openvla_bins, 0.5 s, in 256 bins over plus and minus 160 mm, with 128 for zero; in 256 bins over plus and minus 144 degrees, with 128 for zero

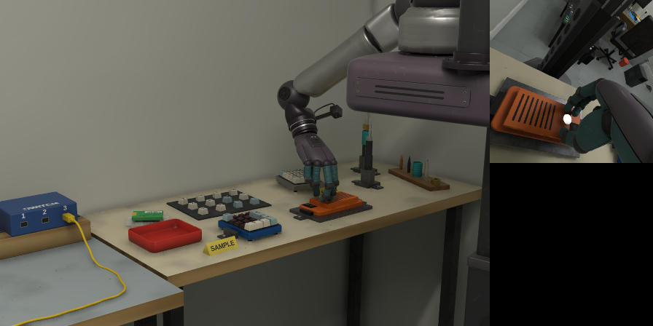R 174 69 1606, 0 97 24, 42 22 -88, 26, tips 15 26 124, 23 68 126, 6 68 125, -10 40 64, -21 39 59. Base. Camera 1311, 0 -97 -24

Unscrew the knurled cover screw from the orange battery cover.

129 128 128 128 181 141 70 128 128 128 128 128 128 128 128 128 128 128 129 128 128 129 128 128 128
